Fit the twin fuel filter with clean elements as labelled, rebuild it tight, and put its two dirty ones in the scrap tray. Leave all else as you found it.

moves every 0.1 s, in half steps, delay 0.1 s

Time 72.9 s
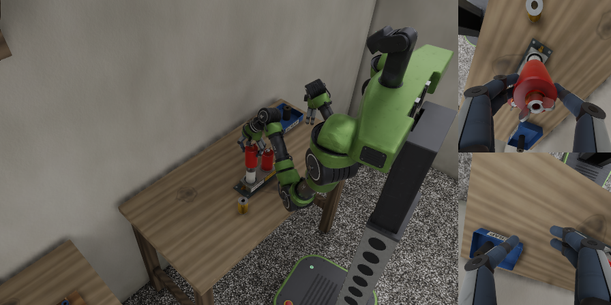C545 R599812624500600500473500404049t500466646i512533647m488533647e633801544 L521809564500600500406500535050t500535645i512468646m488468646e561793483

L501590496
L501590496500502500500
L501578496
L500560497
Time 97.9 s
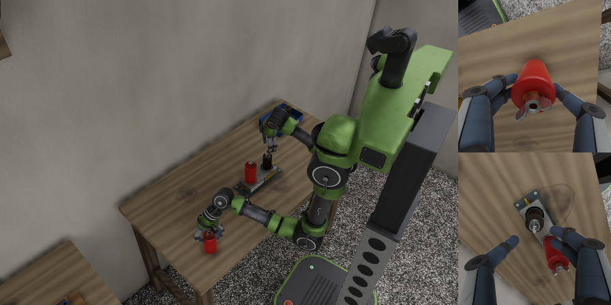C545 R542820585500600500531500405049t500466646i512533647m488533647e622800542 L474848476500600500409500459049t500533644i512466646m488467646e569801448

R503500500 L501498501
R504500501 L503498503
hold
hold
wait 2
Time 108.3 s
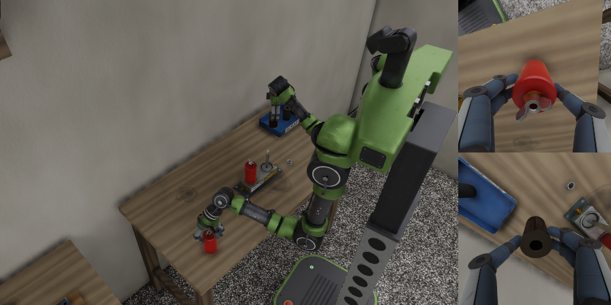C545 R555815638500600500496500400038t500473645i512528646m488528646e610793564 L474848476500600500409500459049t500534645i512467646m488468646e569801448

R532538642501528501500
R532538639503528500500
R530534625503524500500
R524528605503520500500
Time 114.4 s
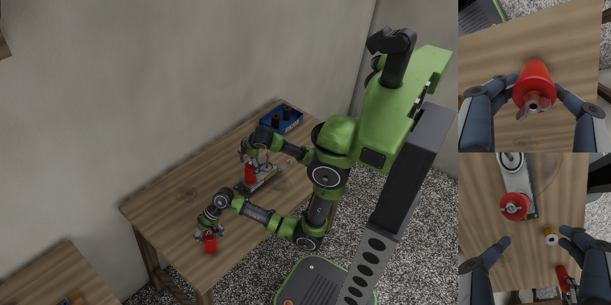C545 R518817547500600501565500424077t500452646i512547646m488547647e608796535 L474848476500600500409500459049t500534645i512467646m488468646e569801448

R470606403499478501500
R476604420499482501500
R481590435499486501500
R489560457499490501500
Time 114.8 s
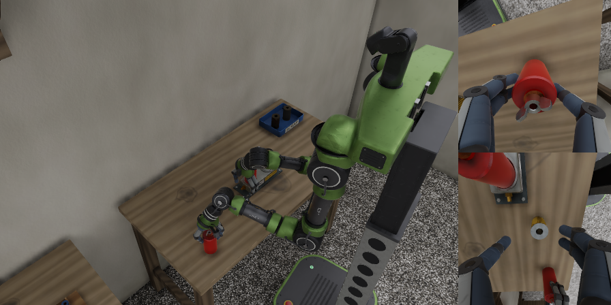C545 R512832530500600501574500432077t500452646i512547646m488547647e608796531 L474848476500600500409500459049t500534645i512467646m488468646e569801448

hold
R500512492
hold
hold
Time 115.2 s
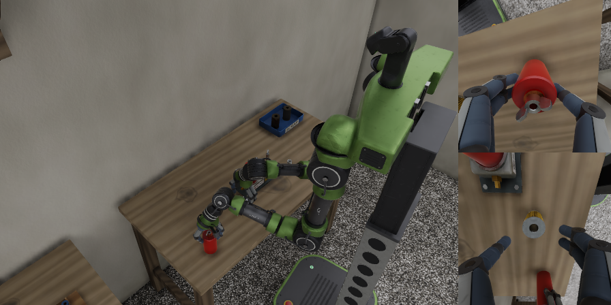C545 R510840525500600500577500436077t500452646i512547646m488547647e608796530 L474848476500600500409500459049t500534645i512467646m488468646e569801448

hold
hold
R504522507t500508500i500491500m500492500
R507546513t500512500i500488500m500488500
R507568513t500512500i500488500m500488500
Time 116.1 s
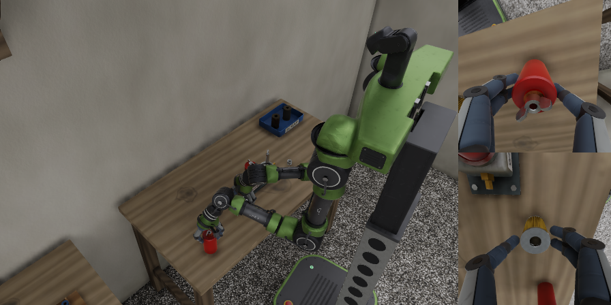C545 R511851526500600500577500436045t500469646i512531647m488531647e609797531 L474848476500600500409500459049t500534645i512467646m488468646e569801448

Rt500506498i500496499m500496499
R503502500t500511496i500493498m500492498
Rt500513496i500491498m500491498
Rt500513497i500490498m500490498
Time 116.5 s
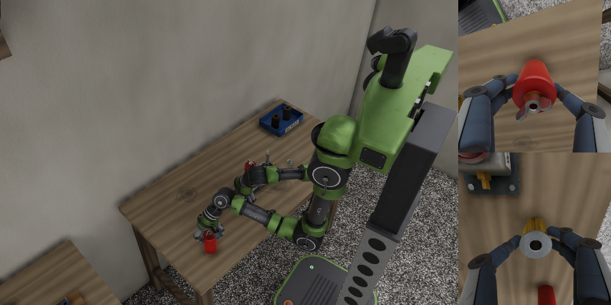C545 R511852527500600500577500436039t500472645i512528646m488528646e610797531 L474848476500600500409500459049t500534645i512467646m488468646e569801448

Rm500489498
R503494500
R506468506500502500500
R510436513500504500500
R515400527500508500500
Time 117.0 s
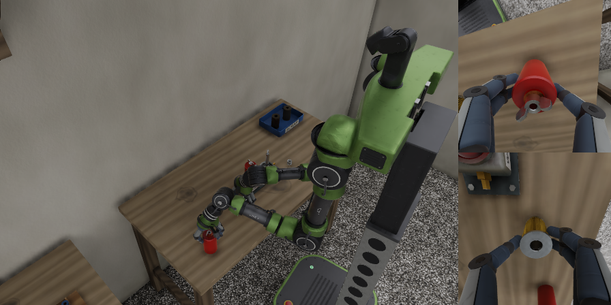C545 R511852527500600500577500436038t500473645i512527646m488528647e610797531 L474848476500600500409500459049t500534645i512467646m488468646e569801448

R525380540500510500500
R530368551500512500500
R535364556500514500500
R535362558500516500500
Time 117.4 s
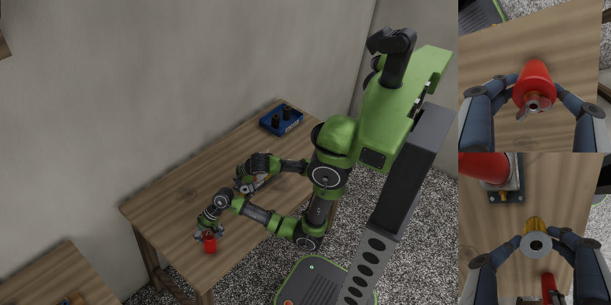C545 R514835532500600500573500432038t500473645i512527646m488528647e611797532 L474848476500600500409500459049t500534645i512467646m488468646e569801448

R536364560500516500500
R539370568501518499500
R546382578501520499500
R555412597500526497500
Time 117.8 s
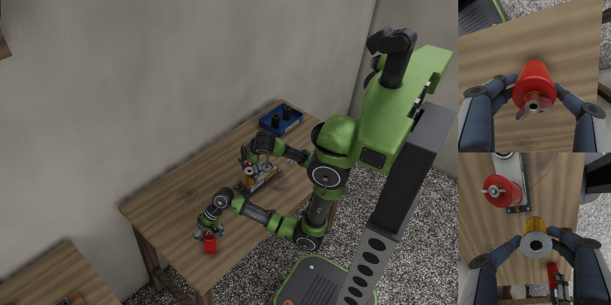C545 R519814541499600500567500426038t500473645i512527646m488528647e608796534 L474848476500600500409500459049t500534645i512467646m488468646e569801448

R565442613499530499500
R572470625500534500500
R575488631500536500500
R576502633501536499500
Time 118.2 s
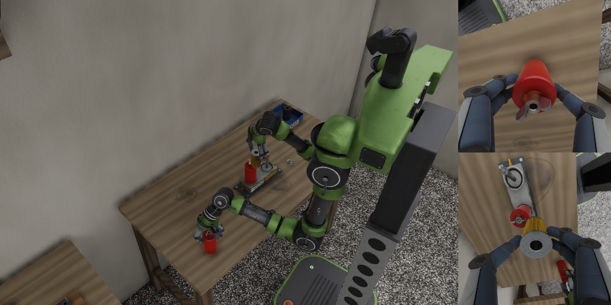C545 R528803557500600499555500417038t500473645i512527646m488528647e608796538 L474848476500600500409500459049t500534645i512467646m488468646e569801448

R573510630501534499500
R566514617501532499500
R555516597501526499500
R537512564501518501500
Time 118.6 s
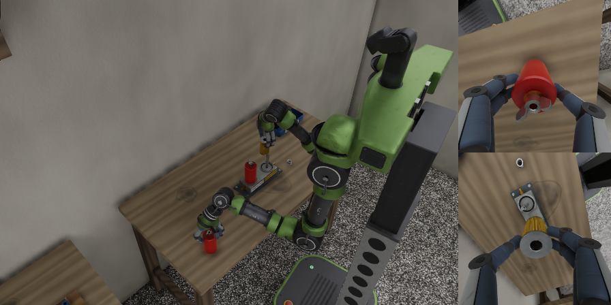C545 R539804578500600499539499408038t500473645i512527646m488528647e613798543 L474848476500600500409500459049t500534645i512467646m488468646e569801448

hold
hold
R506500503
R503498500501500499500
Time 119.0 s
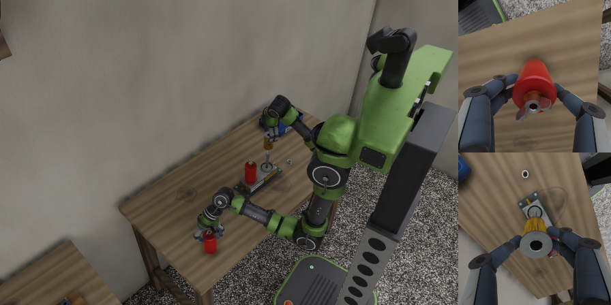C545 R543805586499600500531500405038t500473645i512527646m488528647e616798544 L474848476500600500409500459049t500534645i512467646m488468646e569801448

hold
hold
hold
R504518499
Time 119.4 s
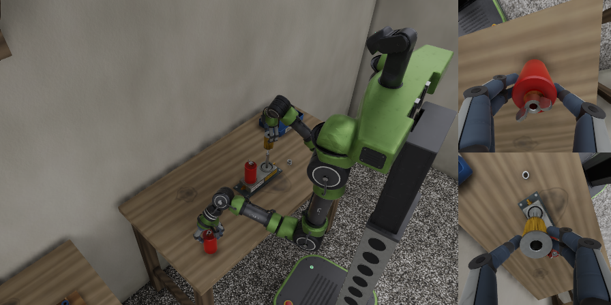C545 R543805586500600500531500405038t500473645i512527646m488528647e616798544 L474848476500600500409500459049t500534645i512467646m488468646e569801448

R506538497
R506556497
R504564499
R504572499
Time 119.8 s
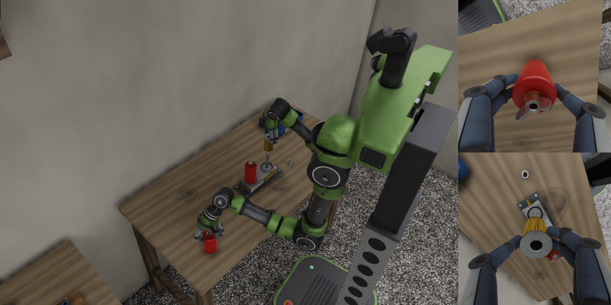C545 R544810586500600500531500405038t500473645i512527646m488528647e618799543 L474848476500600500409500459049t500534645i512467646m488468646e569801448

R501580499 Lt500480496m500520494
R501590499
R501598499
R503598500
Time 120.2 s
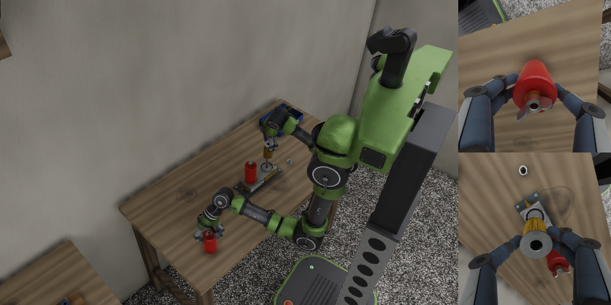C545 R544822586500600500531500405038t500473645i512527646m488528647e624800541 L474848476500600500409500459049t500535645i512468646m488469646e569801448

R504592499
R504574499
R504554499
R504532499
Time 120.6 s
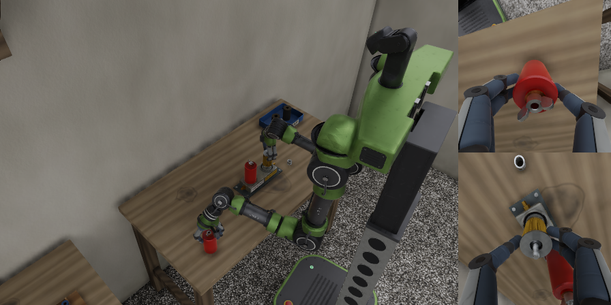C545 R544837586500600500531500405038t500473645i512527646m488528647e628800540 L474848476500600500409500459049t500535645i512468646m488469646e569801448

hold
hold
hold
hold
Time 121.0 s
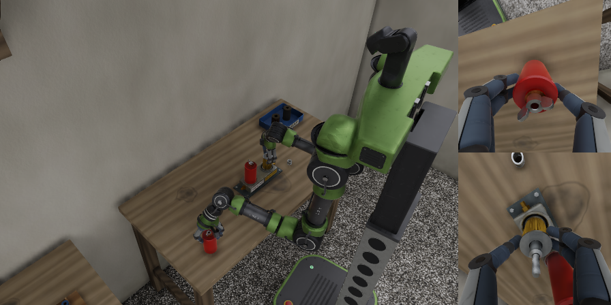C545 R544841586500600500532500405038t500473645i512527646m488528647e629801539 L474848476500600500409500459049t500535645i512468646m488469646e569801448

R503498500t500506499i500495499m500494499
R503496500t500501500i500500501m500500501
Rt500499500i500502500m500502500
R503492500t500497500i500503500m500503500
R503470500t500496499i500504499m500504499
R501440499t500493500i500507500m500506500
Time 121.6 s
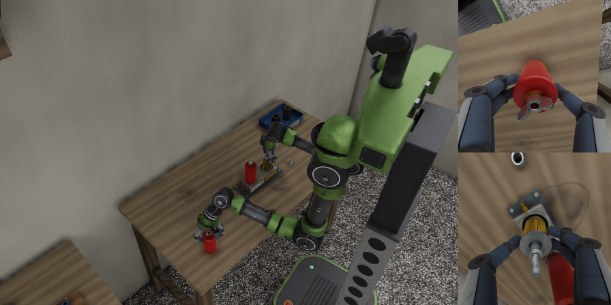C545 R544840586500600500531500405042t500470645i512529647m488530647e629801539 L474848476500600500409500459049t500535645i512468646m488469646e569801448

R501412499m500505500
R506398500499502501500
R525402512500508500500t500498500
R551418526500516500500
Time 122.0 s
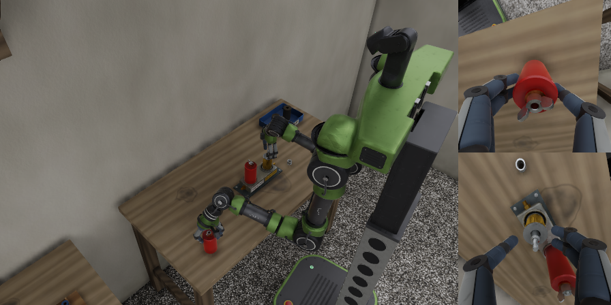C545 R544830586500600500531500405054t500464645i512535647m488535647e627800540 L474848476500600500409500459049t500535645i512468646m488469646e569801448

R583450542500524500500
R604486552500532500500
R607532552499532499500
R596568549500530500500
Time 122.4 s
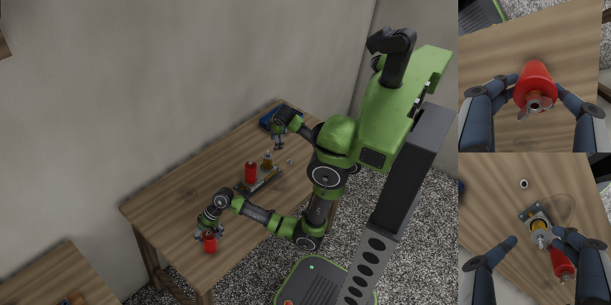C545 R554820591500600500521500402055t500463645i512535647m488535647e629800540 L474848476500600500409500459049t500535645i512468646m488469646e569801448

R577598539500524500500
R560618530501520499500
R551628523501516499500
R545630520501514499500
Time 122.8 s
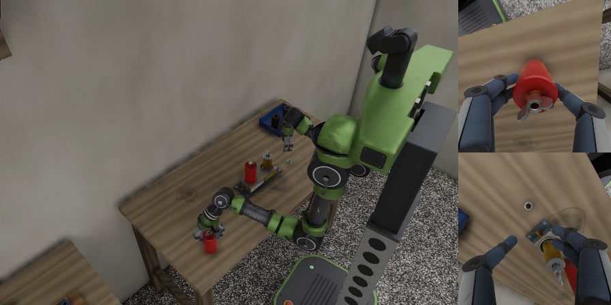C545 R567833598500600499506499400055t500463645i512535647m488536647e638801536 L475848476500600500409500459049t500535645i512468646m488469646e569801448

R541616519500512500500
R535598516501510501500
R524564510
R514534503
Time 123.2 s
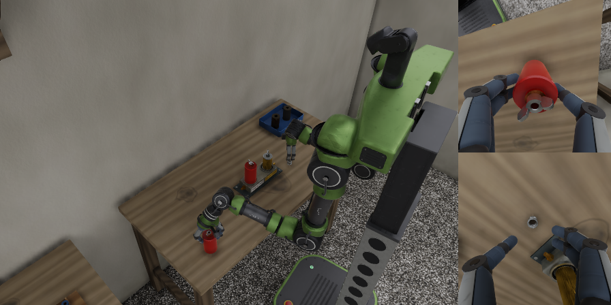C545 R573852601500600499499499400055t500463645i512536647m488536647e642801533 L474848476500600500409500459049t500535645i512468646m488469646e569801448

R506512500500502500500
hold
hold
hold
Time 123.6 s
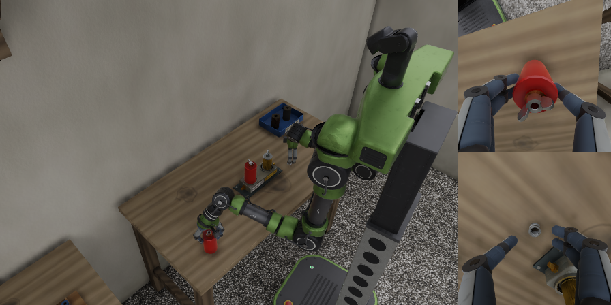C545 R575856601500600500498500400055t500463645i512536647m488536647e643801532 L474848476500600500409500459049t500535645i512468646m488469646e569801448

hold
R503516500t500508500i500492500m500491500
R503534500t500512500i500488500m500488500 Lt500478495i500515497m500518495
R503548500t500512500i500488500m500488500
R503550500t500512500i500488500m500487500
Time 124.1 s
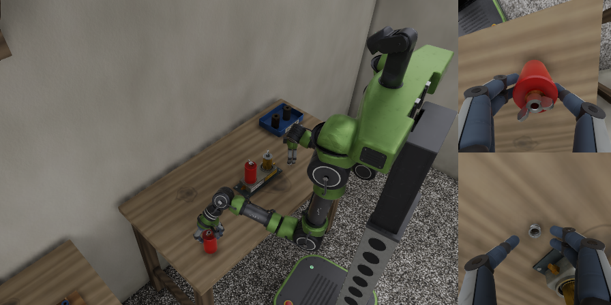C545 R575858602500600500498500400044t500469645i512530647m488530647e643801532 L474848476500600500409500459049t500535645i512468646m488469646e569801448

R501536501t500512500i500488500m500488500
Rt500503499i500497499m500497499
Rt500502500i500497500m500497500
Rt500502499i500498499m500498499
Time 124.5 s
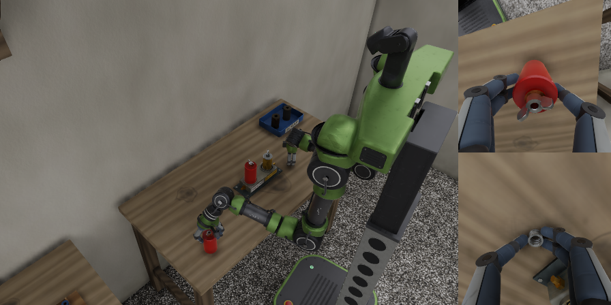C545 R575865602500600499498499400018t500482645i512518647m488517647e643801532 L474848476500600500409500459049t500535645i512468646m488469646e569801448

Rt500506499i500495499m500494499
Rt500509497i500493498m500493498
Rt500509497i500493498m500492498
hold
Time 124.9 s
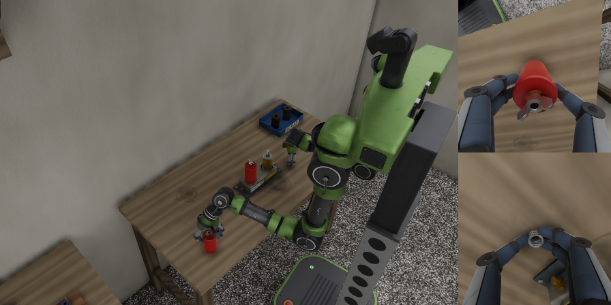C545 R575865602500600500498500400015t500483645i512516646m488516646e643801532 L474848476500600500409500459049t500535645i512468646m488469646e569801448

R501494499
R500470497
R496440496500498500500m500493497
R486408491500494500500
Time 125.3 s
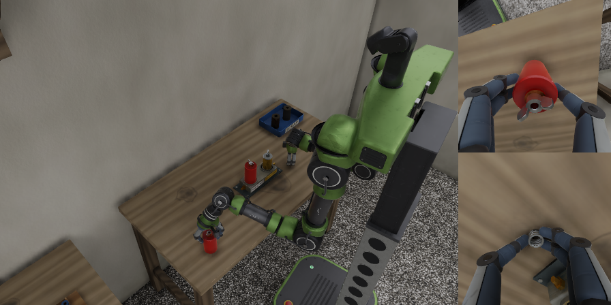C545 R575864602500600500498500400014t500484644i512516646m488515647e643801532 L474848476500600500409500459049t500535645i512468646m488469646e569801448

R475384486500490500500
R466372480500488500500
R464366477500488500500
R464366477500488500500
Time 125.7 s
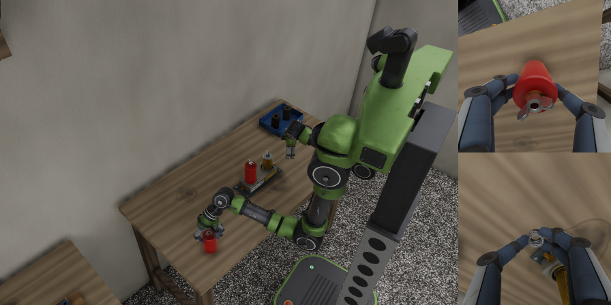C545 R571848600500600500501500400014t500484644i512516646m488515646e642801533 L474848476500600500409500459049t500535645i512468646m488469646e569801448

R461366477500486500500
R454376473500484500500
R441390465500480500500
R420422455500474500500
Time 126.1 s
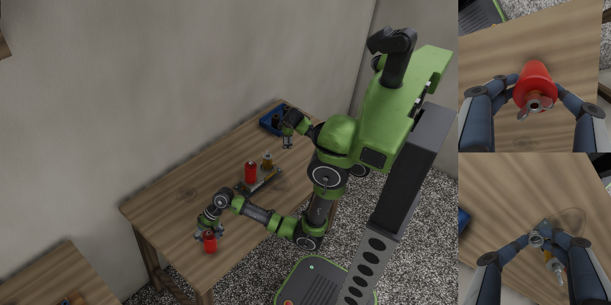C545 R565827597500600500509500400014t500484644i512516646m488515646e636801537 L474848476500600500409500459049t500535645i512468646m488469646e569801448

R403454446500468500500
R400480446500468500500
R414492452499472501500
R442496467499482501500
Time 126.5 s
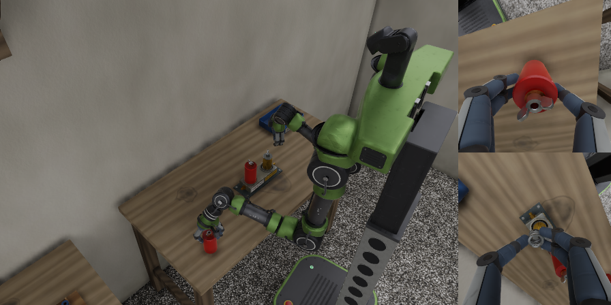C545 R551818590500600501524501403014t500484644i512516646m488515646e626800541 L474848476500600500409500459049t500535645i512468646m488469646e569801448

R471498481
hold
hold
hold
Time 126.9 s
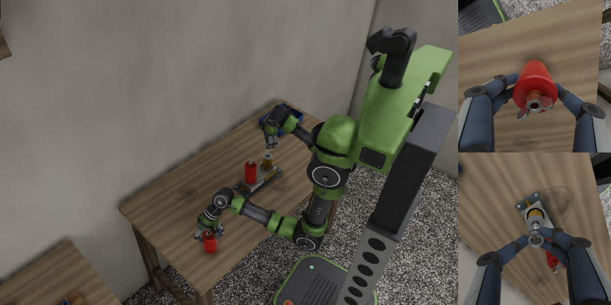C545 R543818586500600500531500405014t500484644i512516646m488515646e622800542 L474848476500600500409500459049t500535645i512468646m488469646e569801448

hold
R500516500
R500534500
R500550500
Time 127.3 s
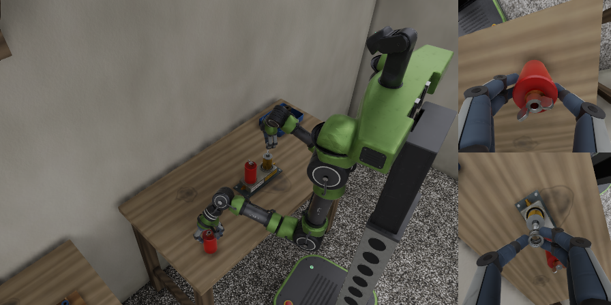C545 R543819586500600500531500405014t500484644i512516646m488515646e622800542 L474848476500600500409500459049t500535645i512468646m488469646e569801448

R503556500
R503556500
R503554500
R501546499
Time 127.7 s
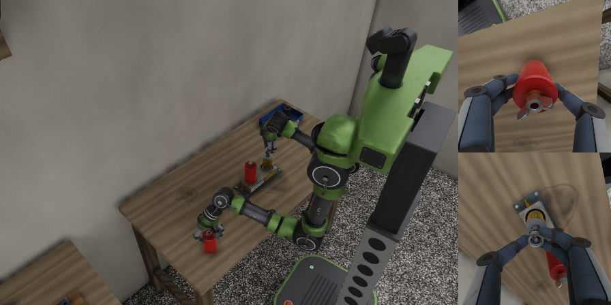C545 R543827586500600500531500405014t500484644i512516646m488515646e625800541 L474848476500600500409500459049t500535645i512468646m488469646e569801448

R501538499
hold
R503512500
hold
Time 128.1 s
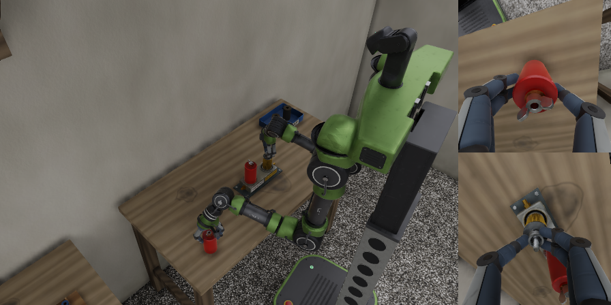C545 R543833586500600500531500405014t500484644i512516646m488515646e627800540 L474848476500600500409500459049t500535645i512468646m488469646e569801448

hold
hold
Rt500506498i500495498m500495498 L506470506501502501500
R503496500t500502500i500498500m500498500 L513444516501504501500
